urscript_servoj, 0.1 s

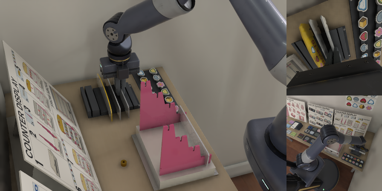R joints 38 55 72 0 53 45, 477 -327 32, 0 0 -100, -99 -13 0, 2. Torso joints 495. Base. Camera 591 583 788, -15 -75 -65, -98 18 3
servoj([0.6636, 0.9518, 1.2651, -0.0047, 0.9240, 0.7785])
rq_move(250)
set_torso([0.495])
set_base([0.000, 0.000, 0.0000])

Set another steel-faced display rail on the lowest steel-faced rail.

servoj([0.6669, 0.8997, 1.2778, -0.0044, 0.9632, 0.7749])
rq_move(254)
